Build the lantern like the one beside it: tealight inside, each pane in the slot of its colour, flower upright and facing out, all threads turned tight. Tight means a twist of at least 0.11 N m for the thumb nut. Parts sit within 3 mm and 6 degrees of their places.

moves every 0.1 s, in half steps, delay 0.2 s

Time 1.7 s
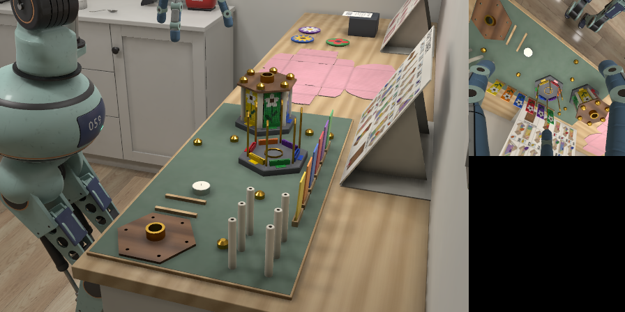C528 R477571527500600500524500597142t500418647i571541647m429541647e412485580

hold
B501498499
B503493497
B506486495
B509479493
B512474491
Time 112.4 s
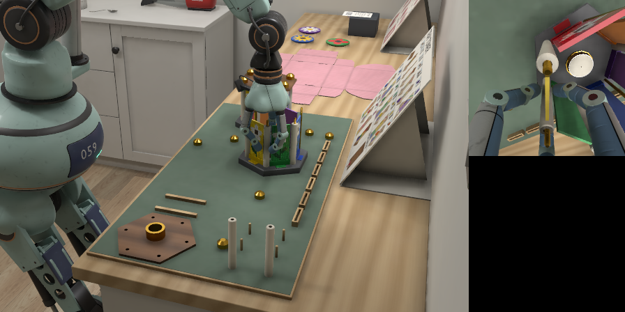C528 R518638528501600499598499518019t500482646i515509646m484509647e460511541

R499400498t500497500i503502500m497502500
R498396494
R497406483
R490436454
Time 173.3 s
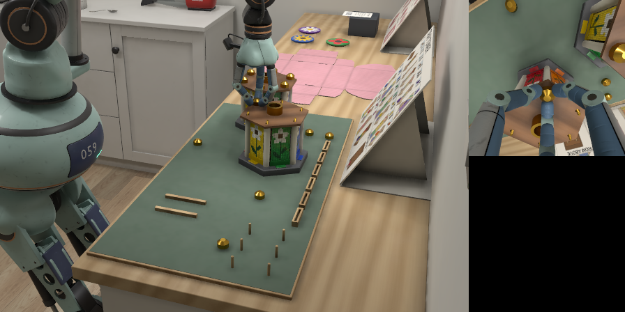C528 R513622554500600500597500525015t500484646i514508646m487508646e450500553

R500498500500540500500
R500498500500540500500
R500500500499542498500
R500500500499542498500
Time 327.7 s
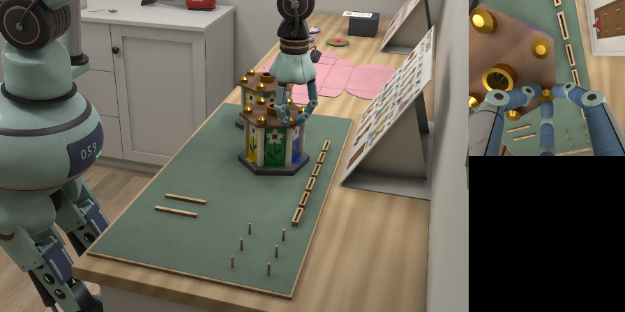C528 R530622528500600500533500405015t500484646i514508646m488508645e460510541

R500502500500544500500m516486489
R500502500500546500500
R500502500498546501500
R500502500498544501500i479492488
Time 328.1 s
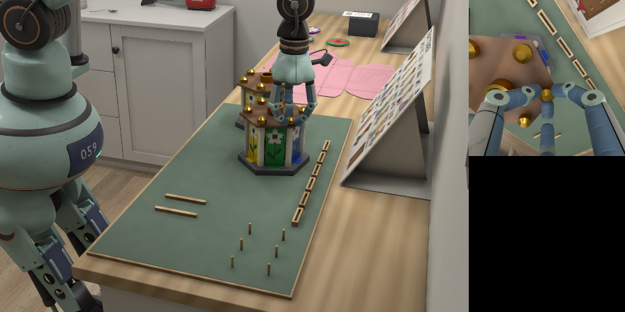C528 R530622528500600500499500400015t500483646i514507646m488508645e460510541

R500502500499546498500
R500502500499546498500
R500502500500546500500i478492487m514485489
R501502502500542500500
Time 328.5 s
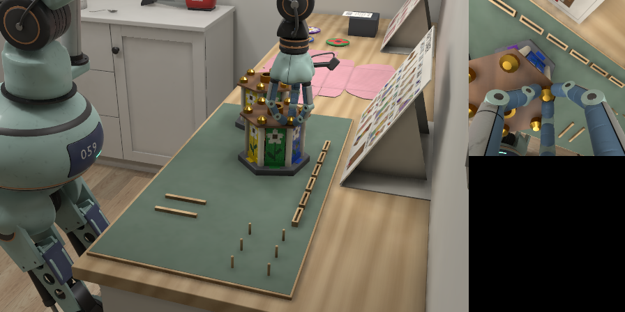C528 R530622528500600500466500406015t500483646i515506646m489508645e460510542

R500502500500526500500t501516492i477494487m513484489
R500502500500510500500
hold
hold
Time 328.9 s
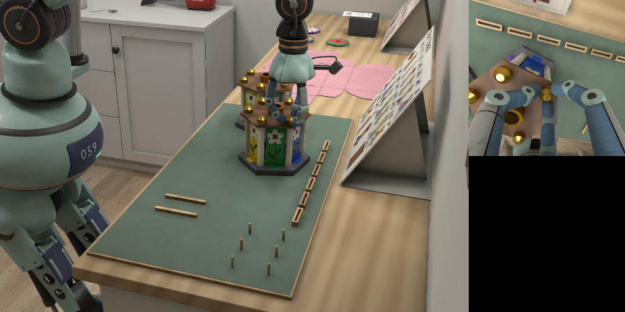C528 R530622528500600500441500419015t500484646i516505646m489508645e460510542

R502498499t500508496i487497494m507492495
R502496499t500499500i500499500m501500500
Rt500498500i502501500m498501500
R500492500t500497500i503502500m497501500
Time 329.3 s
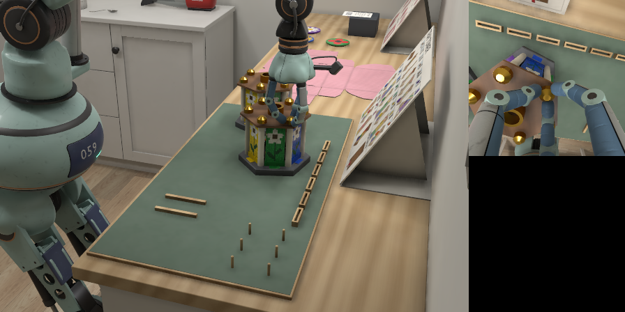C528 R530622528500600500441500419016t500483646i516506646m489509645e460510542

R500476500500498500500
R501458502500490500500
R502446503500464500500i500502500m497501500
R504444507500436500500t500499500i500503500m496501500
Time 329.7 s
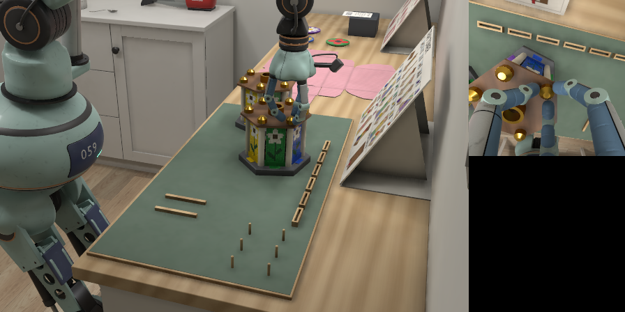C528 R530620528500600500441500419022t500480646i519507646m486510646e459509542

R507448512500422500500m496500501
R512456519498418501500
R520470528498416501500
R525484536501416502500
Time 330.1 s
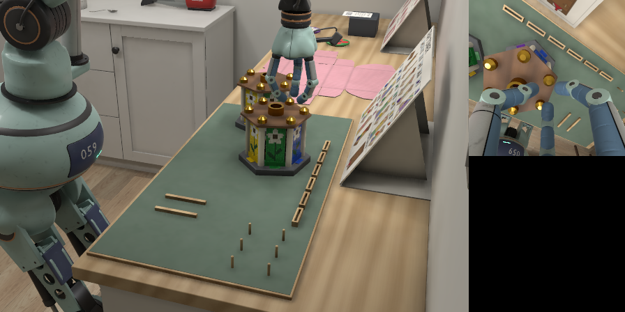C528 R531608530500600500478500402026t500479646i519510646m483511646e455505543

R526504538501418502500
R525522536500418500500
R520536528502416499500
R515546519502420499500i500501500
